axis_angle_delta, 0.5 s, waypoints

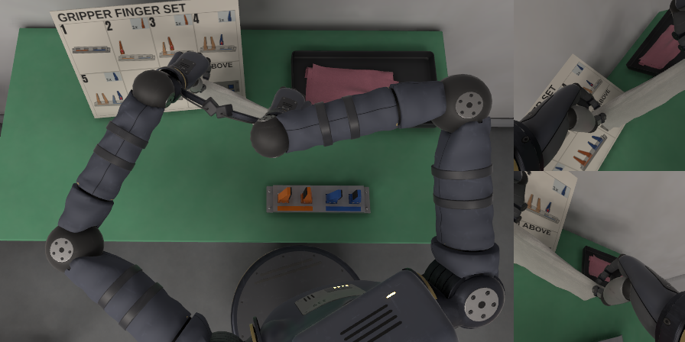R 516 -36 194, 5 -4 -100, 77 -64 7, 0, tips 16 41 123, 16 57 124, 7 45 64, -10 42 57, -22 41 52. L 641 115 194, 6 -4 -100, -77 64 -7, 0, tips 17 -45 123, 16 -60 125, 6 -45 64, -10 -42 57, -22 -42 52. Base. Camera 203 119 1040, 24 -7 -97, -29 -96 0

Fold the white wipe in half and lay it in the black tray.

right position: 0.1 0.2 -0.1; rotation: -0.01 0.57 -0.82 0.5; thumb: 0.0 0.4 -0.1; index: 0.0 -0.4 -0.1; middle: 0.0 -0.1 0.0; ring: 0.0 0.0 0.0; little: 0.0 0.0 0.0
left position: 0.1 0.2 -0.1; rotation: 0.11 0.56 -0.82 0.4; thumb: -0.1 -0.3 -0.1; index: 0.0 0.4 -0.1; middle: 0.0 0.0 0.0; ring: 0.0 0.0 0.0; little: 0.1 0.0 -0.1
